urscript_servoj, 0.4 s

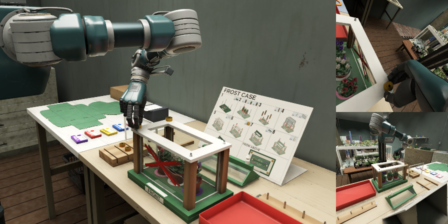R joints 94 18 -112 97 -64 96 41, 394 -35 218, 1 1 -100, -83 -56 -1, 30, tips 15 24 124, 24 70 125, 6 70 125, -10 40 64, -21 39 59. Torso joints 856. Base. Camera -129 -849 565, 60 74 -30, 78 -63 1
servoj([1.6372, 0.3147, -1.9570, 1.7017, -1.1229, 1.6765, 0.7161])
rq_move(174)
set_thumb([0.015, 0.024, 0.124])
set_index([0.024, 0.070, 0.125])
set_middle([0.006, 0.070, 0.125])
set_ring([-0.010, 0.040, 0.064])
set_little([-0.021, 0.039, 0.059])
set_torso([0.856])
set_base([0.000, 0.000, 0.0000])

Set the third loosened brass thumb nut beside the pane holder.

servoj([1.5867, 0.5549, -1.9025, 1.7320, -0.9566, 1.3463, 1.3213])
rq_move(176)
set_index([0.024, 0.069, 0.125])
set_ring([-0.010, 0.040, 0.066])
set_torso([0.859])
set_base([0.000, 0.000, 0.0001])
